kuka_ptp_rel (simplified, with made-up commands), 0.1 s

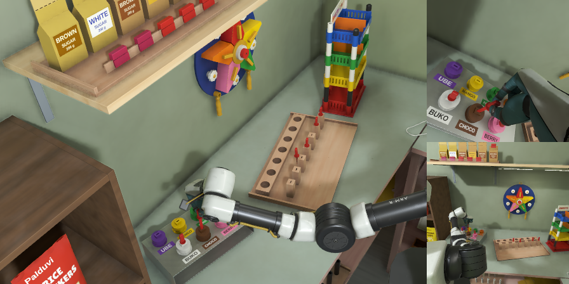R joints 61 -16 47 -35 -78 42, 707 -132 185, 3 -2 -100, 84 -54 4, 0, tips 15 36 124, 16 53 126, 6 45 63, -11 43 56, -22 42 51. Torso joints 355. Base. Camera 228 701 1250, 33 -69 -65, -93 -35 -10

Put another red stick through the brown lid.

PTP_REL {A1 -0.80, A2 0.04, A3 -1.19, A4 -0.68, A5 1.32, A6 1.67}
